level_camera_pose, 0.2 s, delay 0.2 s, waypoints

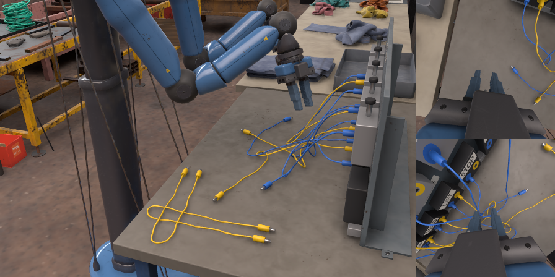R 249 471 1105, 25 93 -27, -89 11 -43, 24. L 287 509 1583, 36 93 -11, -29 0 -96, 24. Base. Camera 681, -2 46 89, 100 4 0
R562618526525593473411511457024 L572627646536593489471500404024 B500500500

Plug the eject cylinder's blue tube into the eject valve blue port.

R549635514512596476401512501024 B501500500
